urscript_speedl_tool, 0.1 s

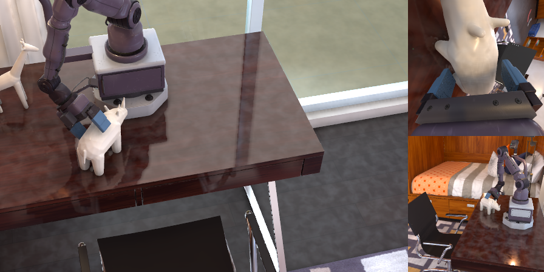R -284 1365 1346, 63 72 -29, 66 -69 -30, 94. Camera 1470, 1 72 70, 100 -2 0

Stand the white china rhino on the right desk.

speedl(in_tool([0.007, 0.073, -0.184, 0.00, 0.00, 0.00]), a=5)
rq_move(0)
